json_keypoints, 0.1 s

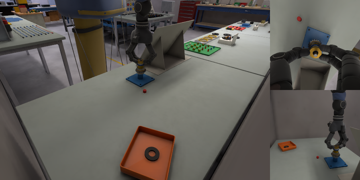R 521 -437 107, 0 0 -100, -99 11 0, 25, tips 0 -25 158, 15 22 159, -15 23 160. Base. Camera 772 -1141 425, -31 77 -55, 93 38 0
{"arm": {"points": [521.0, -437.5, 226.9, 543.0, -439.9, 106.9, 498.4, -434.8, 107.0], "thumb": [0.0, -25.1, 157.8], "index": [15.2, 21.8, 159.5], "middle": [-15.2, 22.9, 159.9]}, "base": [0.0, 0.0, 0.000]}

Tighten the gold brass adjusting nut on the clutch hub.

{"arm": {"points": [521.2, -437.2, 227.2, 533.5, -444.6, 107.1, 508.0, -428.6, 107.3], "thumb": [0.0, -18.9, 155.0], "index": [15.2, 16.2, 157.4], "middle": [-15.2, 15.5, 157.0]}}
